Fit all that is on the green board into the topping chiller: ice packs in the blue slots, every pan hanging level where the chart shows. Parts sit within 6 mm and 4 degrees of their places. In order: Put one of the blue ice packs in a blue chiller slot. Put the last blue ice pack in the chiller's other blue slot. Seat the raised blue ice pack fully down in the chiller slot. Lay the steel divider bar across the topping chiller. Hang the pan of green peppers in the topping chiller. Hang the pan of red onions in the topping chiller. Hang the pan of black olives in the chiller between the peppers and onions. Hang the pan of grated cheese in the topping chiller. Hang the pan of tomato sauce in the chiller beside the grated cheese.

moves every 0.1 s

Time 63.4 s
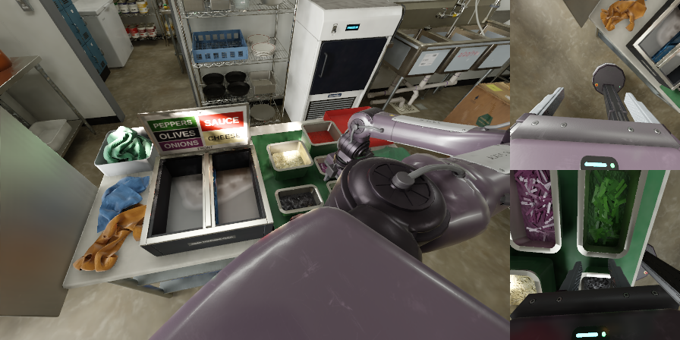C552 R576656352499600500532500405047e608553295 L401552237500600500568500573110e429487166 E453552

R547508500500515499500e504500485
R544507500500512499500e502502489
R536505500e501499493
R527504499501502500500
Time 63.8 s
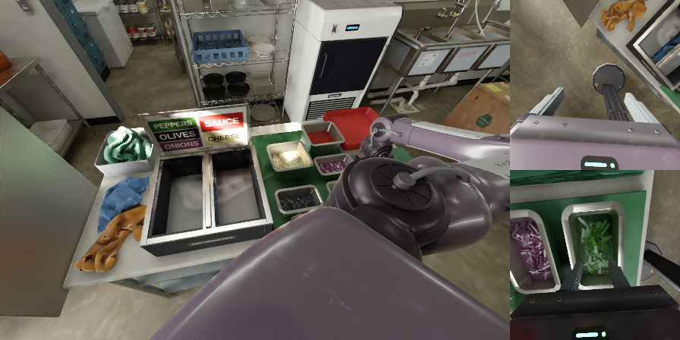C552 R594660352500600500518500402047e609554290 L400553237500600500568500573110e428488166 E453552

R514502499
hold
hold
hold
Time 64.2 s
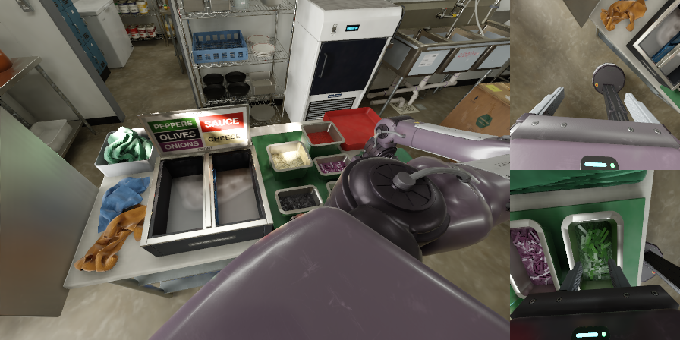C552 R596661353500600500518500402047e609553290 L400553237500600500568500573110e428488166 E453552

hold
hold
R501511498
R501521497
R500521499500499500500
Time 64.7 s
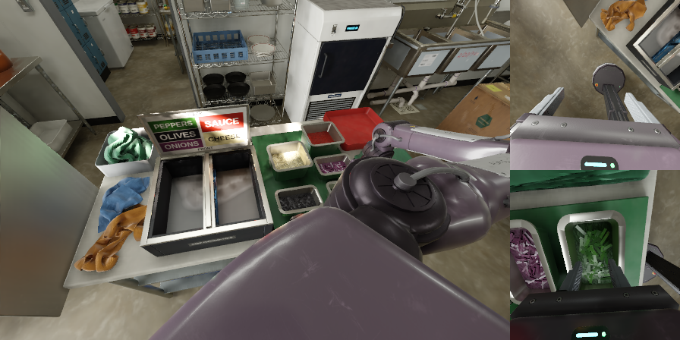C552 R597666352500600500518500402047e608554292 L400553237500600500568500573110e428488166 E453552

R500516499500499500529
R500509499
R500503498
hold
